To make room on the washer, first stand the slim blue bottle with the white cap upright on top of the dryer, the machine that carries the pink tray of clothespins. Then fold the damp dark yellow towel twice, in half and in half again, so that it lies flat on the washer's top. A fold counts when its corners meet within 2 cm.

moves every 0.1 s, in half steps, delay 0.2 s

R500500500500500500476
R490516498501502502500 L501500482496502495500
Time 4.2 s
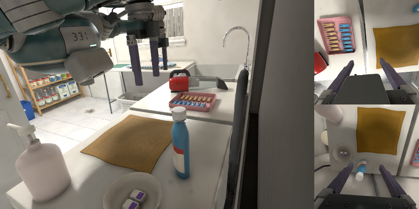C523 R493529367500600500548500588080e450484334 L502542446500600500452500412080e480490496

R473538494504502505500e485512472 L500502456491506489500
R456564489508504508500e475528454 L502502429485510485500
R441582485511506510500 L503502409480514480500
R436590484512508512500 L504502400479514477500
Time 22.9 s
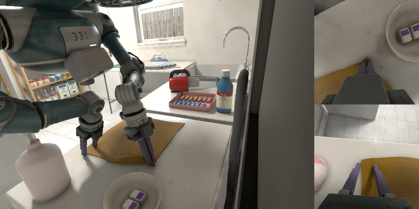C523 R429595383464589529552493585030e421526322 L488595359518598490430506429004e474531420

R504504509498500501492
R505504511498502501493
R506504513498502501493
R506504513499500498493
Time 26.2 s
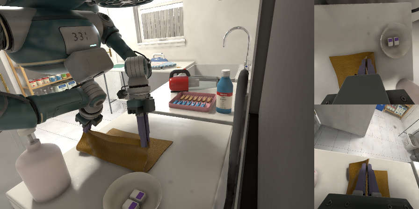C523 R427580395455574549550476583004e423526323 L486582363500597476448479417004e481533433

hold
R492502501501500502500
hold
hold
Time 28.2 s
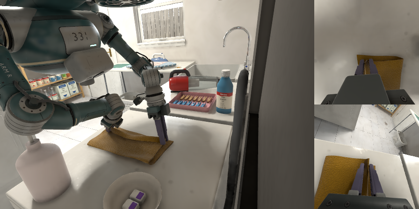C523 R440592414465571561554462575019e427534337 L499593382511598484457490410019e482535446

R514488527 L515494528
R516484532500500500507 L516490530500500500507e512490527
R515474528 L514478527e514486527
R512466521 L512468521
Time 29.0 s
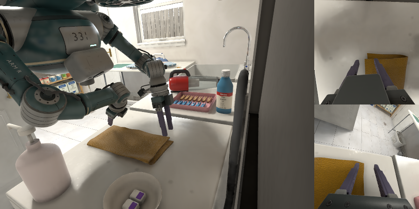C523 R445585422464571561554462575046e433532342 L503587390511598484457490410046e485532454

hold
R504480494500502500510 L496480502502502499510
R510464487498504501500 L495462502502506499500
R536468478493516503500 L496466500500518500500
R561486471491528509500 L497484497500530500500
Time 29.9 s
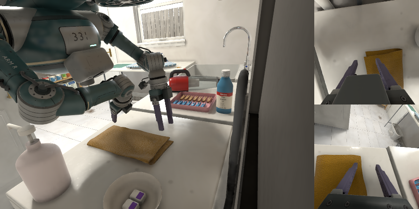C523 R458579416473574562570471565056e437527339 L502581390507598483439491421056e488529454

R580500464486534508500 L499496494503538501500
R577500462486534508500 L499496492501538502500
R569500458486536508500 L499498492500540500500
R567500453486536508500 L490500493500540500500
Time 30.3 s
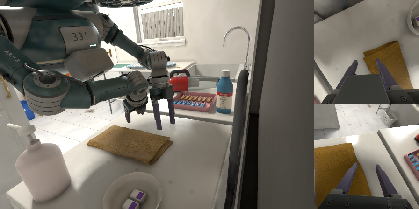C523 R474579408482578560585482549056e441522341 L503580389503598482420492441056e490526453

R562500442488534512500 L484502494501542497500
R557500436489534514500 L479506498500542496500
R500500500500500500500 L500500500500500500500
hold
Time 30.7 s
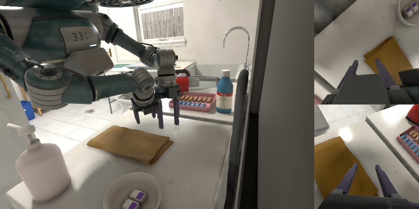C523 R485579403494583555595488529056e442519339 L506579386496598483411489456053e492524448

hold
R474498525512484503500
hold
R479496518
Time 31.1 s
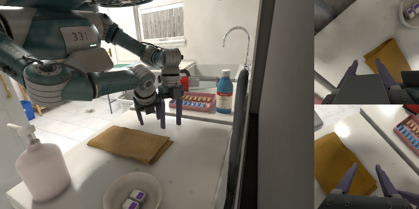C523 R487579401497586551596487526056e442519339 L506579386493599486412487454055e492523447

R476500500506502508500
R453500492501506508500
R433502482498512510500 L497502499498510496500
R433502468496518511500 L497504497498520496500
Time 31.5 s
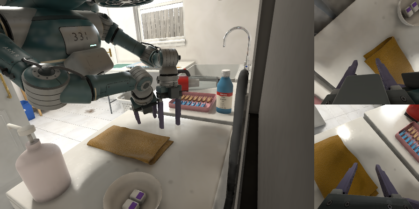C523 R481579403495583555595487529056e439521336 L505579386495598483411488457056e492524449

R459506448494524511500 L496504495498528496500
R492508432492528512500 L495506498499534498500
R515510419490530513500 L497506497499536498500
R520510417490532513500 L494506496498536496500
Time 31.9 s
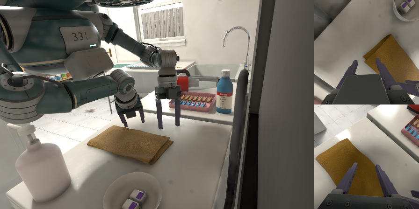C523 R471580395497585553599494515056e431521325 L504580386495598483405490471056e492524449

R521510419490532513500 L494504496498536496500
R522510422490532511500 L494506496501536497500
R525510428490532511500 L495506498501536497500
R527510438490532511500 L495506498498536496500
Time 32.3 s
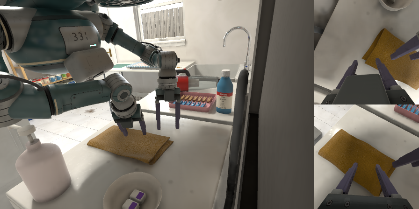C523 R475582378501588547600503492056e428519320 L503581385492598484400492497056e493523448

R532510449490532511500 L495506498498536496500
R535508460490530511500 L496506495499536498500
R531508471491526510500 L494504496499538498500
R524506481492520508500 L495504498499536498500
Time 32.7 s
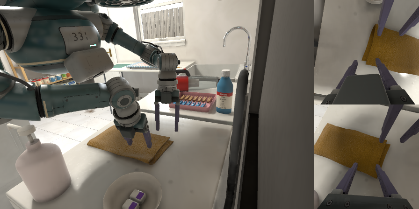C523 R481584366503591540595510470056e430517320 L502582385491599486403494522056e493522446

R513504490 L495504498499532498500
L497504497499524498500
L497504499499514498500
R500500500500500500500
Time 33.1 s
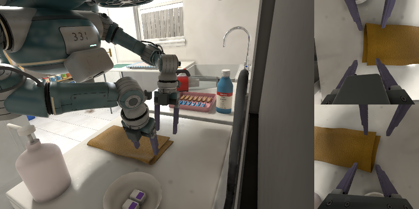C523 R485585363503593536590513459056e432516322 L501583384489599488411495545056e493522444

hold
hold
R501514497497506499500 L502516499504502500500
R502528495493512499500 L504534498508502503500
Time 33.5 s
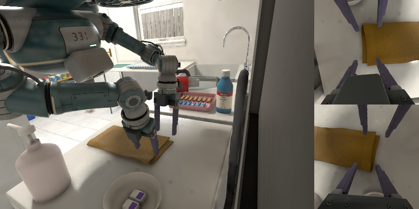C523 R485585362503593536590513458056e432516322 L501583384489599488413496549056e493522444

R501540493490514498500 L503548497508504503500
R502542495492512497500 L502550499505504502500
R501538497 L502542499503502501500
R502530499497502499488 L500532500501500502488
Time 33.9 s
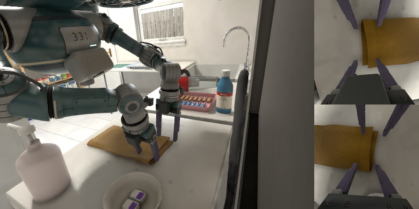C523 R486592361507595531586509450056e432519323 L501592383487599494414492551056e491524439

R500518500500500500500 L500518500
R496508502501500502476 L498506501500500500476
R493506503 L493506505501500502500
R489506505502500504469 L490506507503500503474
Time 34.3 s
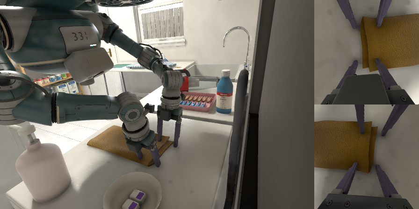C523 R486595361508595531586509450051e432520325 L502596383486599494414491551046e490524437

R489506505502500504500 L490506507503500503500
R487506506503500507490 L488506507504500505490
R486506508505500511490 L485508511507500510490
R484506509507500512490 L483508512507500512490
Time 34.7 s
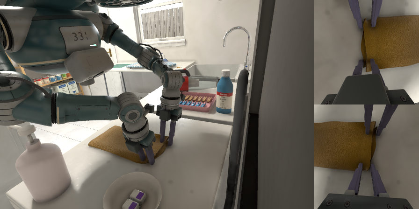C523 R484595362504595532585513450020e432521325 L500595384483598496415487551022e490524437

R483506510507500510490 L483506512507500512492
R481506511507500510490 L484506514506500508492
R479506512503500507490 L484506509502500505494
R484504509502500504494 L486508508502500504495
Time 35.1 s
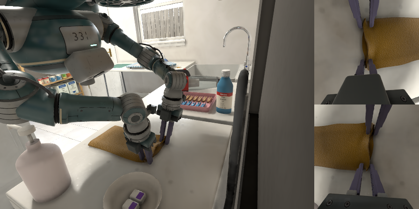C523 R483595363499593536584521450012e433521326 L498595385475597500416479550009e490524435

R489504505499498503494 L492506506
R489504505502498504493 L494506507502500499500
R492504501501500502500
hold
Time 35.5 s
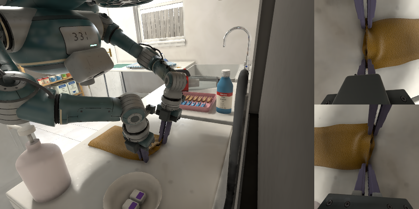C523 R481595364497593537584522451005e433521326 L497595386474597500416477550006e490524435

hold
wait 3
R506484493497500499500 L507486497501500497500
R518462487497498497500 L519462489499500494500
R535438480497498493500 L538434477496500491500
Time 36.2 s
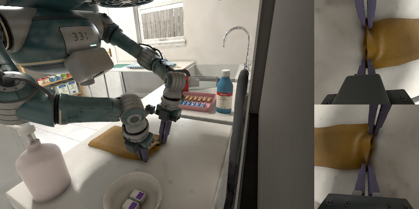C523 R481595364498593537584522450006e433521326 L497595386474597500416478550006e490524435

R546424475498498490500 L549418472493500490500
R551420471496500491500 L553414468491500491500
R551420471496500491500 L555418467494500492500
R553424472 L555422467495500493500
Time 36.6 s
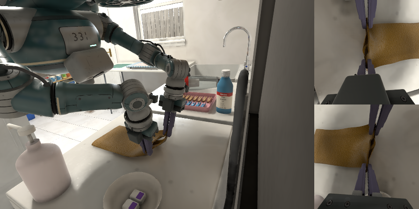C523 R488582360502594535585516451006e435513323 L504581381480598497415485550006e494517433

R551430471500498496500 L550430469496500495500
R535444480 L524450485496500495500
R512464493500498496500 L489478505
R477494512 L458506528498500496500
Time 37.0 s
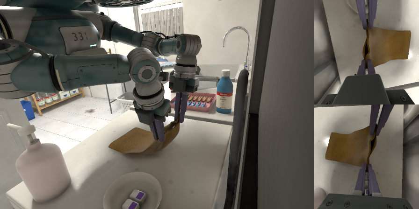C523 R499567354506594534586512451006e441506325 L515566375484598493414489551005e496508427

R450520526501500497500 L438524538e504536568
R434538534501500497500 L429534542
R432540534 L431538542498500501500
R438540534 L436540537
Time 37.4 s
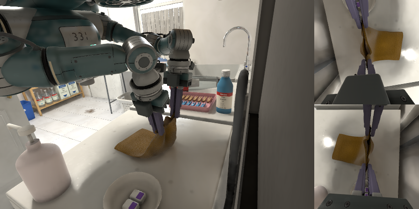C523 R493567357508594534587510451006e434508319 L506567380487599492414493551005e497514439

R446540531502498499500 L441540535499500498500
R449542529501498497500 L444542531
R452542526 L448544530499500498500
R457540526501500497500 L453542527497500499500
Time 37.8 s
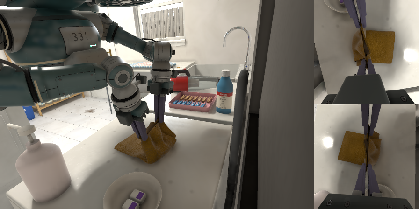C523 R481575363509593534587509452006e426514316 L493575388488599491414494551005e494521449

R465534520 L461534521
R477522512 L475520513499502498500
hold
hold
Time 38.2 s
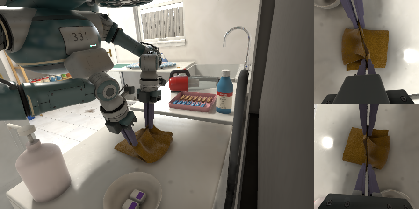C523 R473583368511593535587508452006e422517315 L484583393488599490414495551005e491525455

hold
hold
L500502500
hold
R496502506502500499500 L499502503
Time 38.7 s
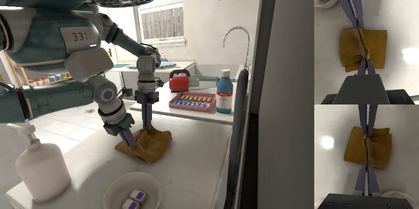C523 R472583368511593535587508452006e422518315 L484583393489599490414496551005e491525455

R485504520506504499500 L498504510499504498500
R471510533510508498500 L496510519501510497500
R463512540514512496500 L495514528500516496500
R461512541514512498500 L496514530500518496500
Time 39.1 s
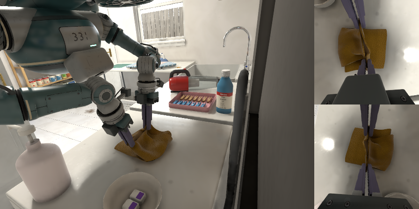C523 R469584372512592538586509450006e419519315 L483584395489599491416496554005e490525456

R464512542514512498500 L495512528500516496500
R470510535512510497500 L496510521501512497490
R482506519508506499500 L499506512
R493502505 L502502505
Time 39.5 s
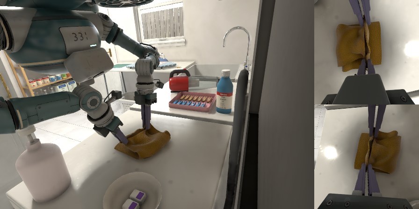C523 R462586380518587545582512444006e412523315 L482587400491599492422498563005e490525461

hold
hold
R498500496
hold
hold
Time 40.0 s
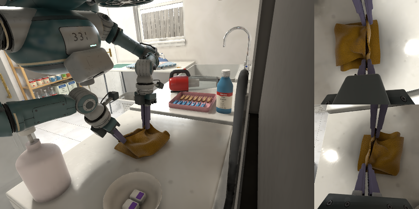C523 R462587381519586547581513443006e411524315 L482587401491599492423498563005e490525461

R495504502 L498506505505500502500
R490508507 L491512510510500507500
R486512508 L487514515511500510500
R487512506 L487514515509500511500
R491514504 L489516514
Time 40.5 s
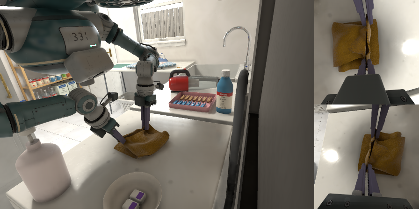C523 R460588382519586547581513443006e411525316 L480589402486599496423492563005e489525460

R493514503 L490518511503500503512
R494510501 L491514510
L493506510503500501526
L490502513
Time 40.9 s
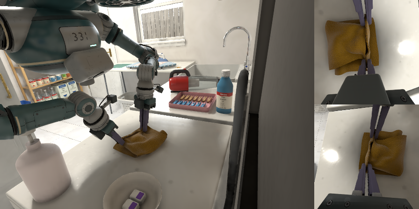C523 R459590384519586547581513443005e410526316 L478592404483599498423489563005e488526461

L489502514502500499534
L486500513
L485500511
L491500509
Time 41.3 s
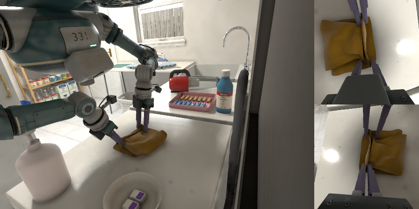C523 R459590383519587547581513443005e410526316 L476592406483599498423488563037e488526463

L495500504
hold
L497502503
hold
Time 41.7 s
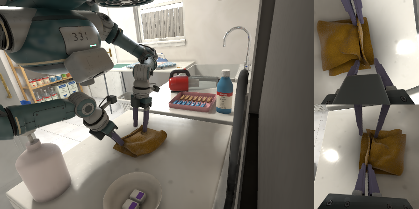C523 R459590383518587546581513443005e410526316 L474591408484599498423488563044e488526464

hold
hold
R492500501
R487500499500500500510
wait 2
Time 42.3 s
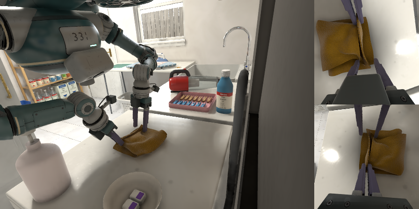C523 R458590383519587546581513443006e409526316 L474591408483599498423488563044e487526464

R498500501
R498500501
hold
R500500500500500500497
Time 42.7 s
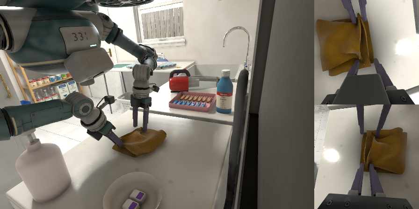C523 R457590383518587546581513443015e409526316 L474591408483599498423488563044e488526464

hold
R500500500500500500509
hold
R498500501500500500517
R491498509
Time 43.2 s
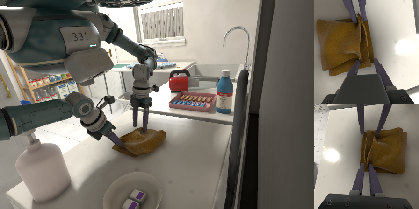C523 R457590383518587546581513443013e409526316 L474591408483599498423488563044e488526464

R480494515500500500524 L500500500
R474492520 L500496500
R473488523500500500512 L500488500
R478478519 L500478500
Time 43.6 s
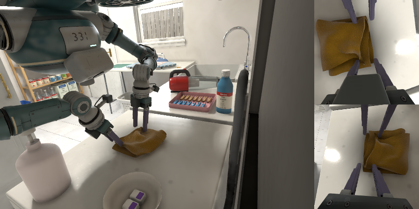C523 R454589386519587546582513443040e407527316 L474591408483599498423488563044e488526464

R482468514 L500474500
R492476506 L500482500
R497490503
L500498500
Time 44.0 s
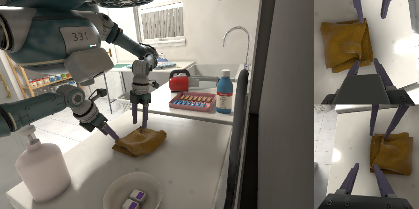C523 R450584389519587546581513443046e406527316 L474587408484599498423488563044e489525464

hold
hold
R511504506 L483496492
R521510513 L469492485
R526520515 L470498476
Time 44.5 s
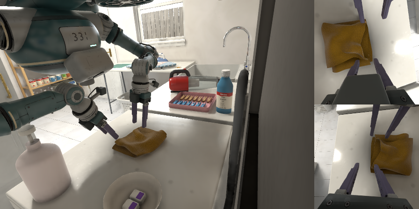C523 R451584389518587546581513443046e407527317 L473586407483599498423488563044e489525463

R524528514 L479506477
R514526507 L490512487
R505520502 L497516499
L502518510
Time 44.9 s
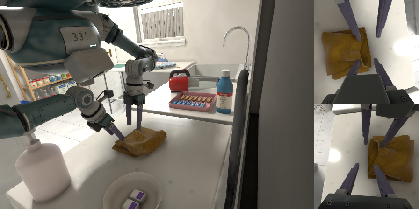C523 R455589392518587546582513444046e411530320 L468587403484599499423488563044e488528459

L507518516
L508514518
L508508518
L506504519
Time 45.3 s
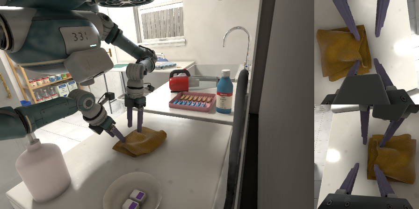C523 R455590392519587546582513444046e410530320 L469590406483599498423488563044e487528462

L506500519
R500494500 L505490515
R500482500 L503480512
R497466499 L501470508
